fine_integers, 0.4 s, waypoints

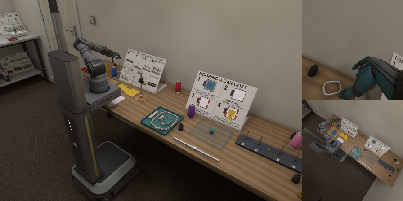R 553 341 925, 31 21 -93, 93 -27 25, 43, tips 12 1 104, 12 77 105, 5 37 62. Base. Camera -736 -1081 1706, 66 51 -55, 62 -79 2
55269,34149,92509,24056,18830,5910,4340,1232,92,10429,1241,7727,10505,542,3657,6218,0,0,0

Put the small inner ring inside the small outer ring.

59092,35153,87426,18105,24899,2281,4325,1228,83,10427,1243,7747,10503,531,3596,6155,24,30,-1
